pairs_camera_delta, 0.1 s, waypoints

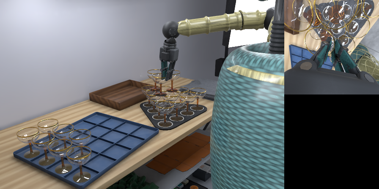R 125 -95 1468, -6 91 40, 82 28 -51, 11. Camera 631, -3 -94 -34

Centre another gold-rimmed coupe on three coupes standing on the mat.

position x=+1 y=+2 z=+1 rotation rx=-0.2 ry=-0.1 rz=+0.5 grip=-11
